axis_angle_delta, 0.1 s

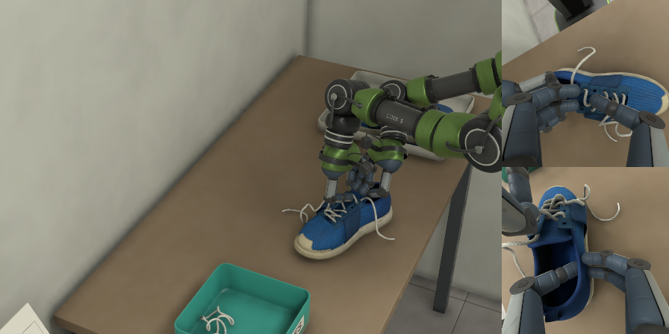R 484 13 53, 36 55 -75, 83 -56 -2, 1, tips 0 -11 128, 12 4 130, -12 9 132. L 464 81 105, -29 -20 -94, 40 86 -31, 12, tips 0 14 128, 12 -15 129, -12 -15 129. Base. Camera 23 1438 1213, 37 -72 -59, -89 -45 -1

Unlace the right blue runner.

right position: -0.1 0.0 -0.6; rotation: -0.02 -1.00 0.04 1.4; gripper: 0.0; thumb: 0.0 1.5 -1.0; index: 0.0 -0.9 -0.6; middle: 0.0 -1.5 -0.9
left position: -0.3 -0.2 -1.0; rotation: 0.88 0.47 -0.08 0.1; gripper: 0.7; thumb: 0.0 -0.1 0.0; index: 0.0 0.2 -0.1; middle: 0.0 0.2 -0.1
base: 0.0 0.0 0.0
